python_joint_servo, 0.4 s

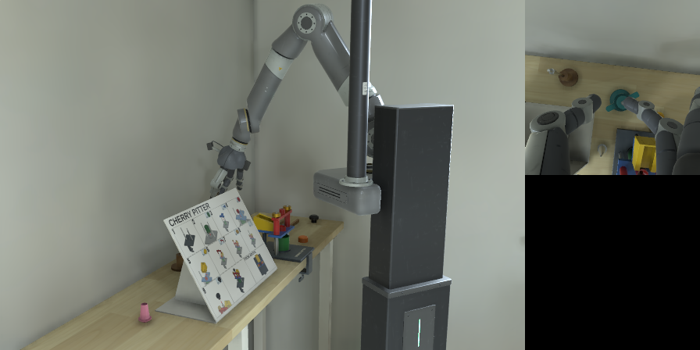R joints -55 25 -19 123 49 16 31, 485 352 229, 29 30 -91, 71 -71 -1, 34, tips 0 -30 176, 30 120 161, 0 27 178, -30 122 159. Torso joints 927. Base. Camera -1246 993 654, 89 -42 -19, -43 -90 0
arm.servo_j([-0.962, 0.437, -0.337, 2.154, 0.855, 0.274, 0.535])
arm.gripper.move(0.034)
arm.move_thumb(0.000, -0.030, 0.176)
arm.move_index(0.030, 0.120, 0.161)
arm.move_middle(0.000, 0.027, 0.178)
arm.move_ring(-0.030, 0.122, 0.159)
torso.move(0.927)
base.move(0.000, 0.000, 0.000)

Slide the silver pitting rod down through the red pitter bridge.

arm.servo_j([-1.338, 0.553, -0.570, 2.032, 0.574, 0.331, 1.192])
arm.move_thumb(0.000, -0.030, 0.175)
arm.move_index(0.030, 0.124, 0.157)
arm.move_middle(0.000, 0.028, 0.178)
arm.move_ring(-0.030, 0.125, 0.156)
base.move(0.000, 0.000, 0.001)
